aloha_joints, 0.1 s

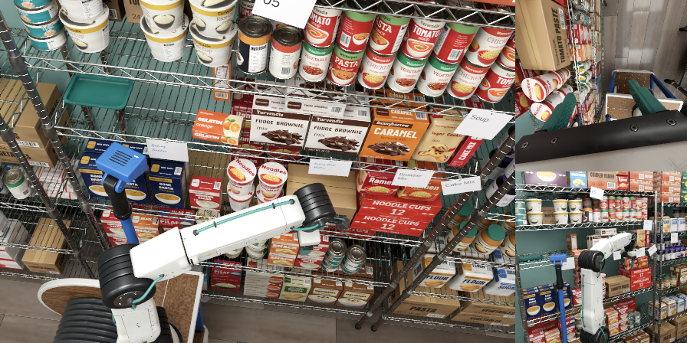R joints -24 -4 88 10 91 12, 630 193 1325, 2 20 -98, 22 -96 -19, 87. Camera 496 -381 2378, 0 59 -81, 99 9 7
[-0.426, -0.077, 1.531, 0.177, 1.589, 0.217, 0.79]

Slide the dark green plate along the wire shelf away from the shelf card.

[-0.511, -0.161, 1.581, 0.220, 1.578, 0.245, 0.75]
